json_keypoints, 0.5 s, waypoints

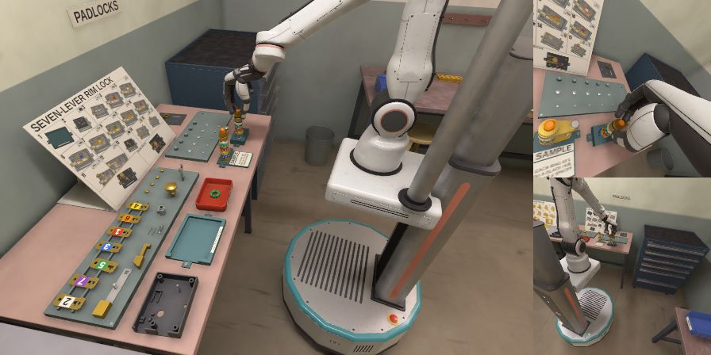R 569 -7 950, 2 -2 -100, 89 -45 3, 28, tips 21 42 177, 34 91 178, 9 92 177, -14 57 93, -31 56 84. Base. Camera 142 845 1443, 26 -72 -65, -93 -36 3
{"arm": {"points": [566.6, -4.7, 1069.5, 547.8, 3.5, 948.8, 590.8, -18.4, 950.3], "thumb": [21.3, 41.8, 176.7], "index": [33.7, 91.2, 178.2], "middle": [9.2, 91.6, 177.5], "ring": [-14.1, 57.4, 93.3], "little": [-30.7, 55.9, 84.4]}, "base": [0.0, 0.0, 0.000]}

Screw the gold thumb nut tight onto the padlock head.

{"arm": {"points": [566.0, -6.1, 1067.3, 551.3, 0.0, 946.5, 590.6, -15.9, 948.3], "thumb": [21.3, 45.8, 176.7], "index": [33.7, 87.2, 178.2], "middle": [9.2, 86.6, 178.4], "ring": [-14.1, 57.4, 92.6], "little": [-30.4, 56.0, 84.5]}}
